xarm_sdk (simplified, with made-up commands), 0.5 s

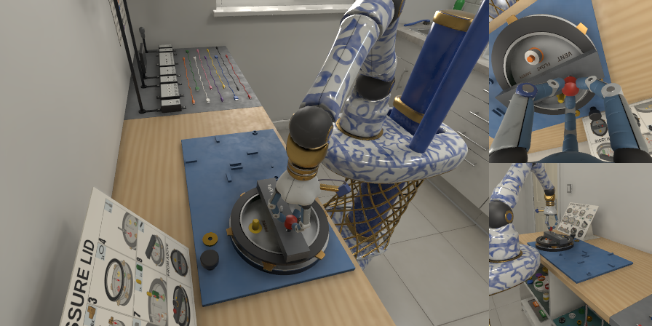R 455 338 130, 0 0 -100, 82 57 0, 22, tips 0 -19 146, 16 9 146, -18 10 146. Base. Camera 675 701 639, -20 -74 -64, -97 25 3
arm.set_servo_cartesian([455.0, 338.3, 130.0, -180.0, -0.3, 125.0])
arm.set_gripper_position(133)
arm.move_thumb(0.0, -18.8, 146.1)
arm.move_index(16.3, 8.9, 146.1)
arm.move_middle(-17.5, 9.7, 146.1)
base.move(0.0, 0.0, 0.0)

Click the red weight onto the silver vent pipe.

arm.set_servo_cartesian([454.0, 339.3, 122.6, -180.0, -0.3, 125.0])
arm.set_gripper_position(45)
arm.move_thumb(0.0, -6.5, 140.1)
arm.move_index(0.4, 0.7, 137.2)
arm.move_middle(-1.4, 1.1, 137.2)
